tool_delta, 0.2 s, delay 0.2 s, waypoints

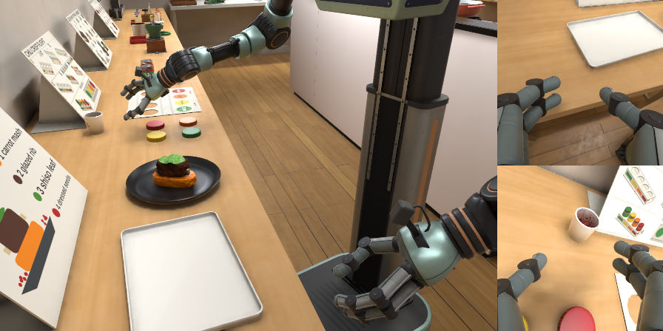R -391 402 1209, -84 54 9, -19 -44 88, 80, tips 0 -49 145, 12 48 147, -12 48 147. L 124 400 407, -81 58 6, 7 0 100, 46, tips 0 32 146, 12 -31 146, -12 -30 146. Base. Camera 1298, -1 46 89, 100 2 0

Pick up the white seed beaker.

R519510539497500552501t500501501i500500500m500500500 L500500500500500501499t500500500i500500500m500500500 B500500501
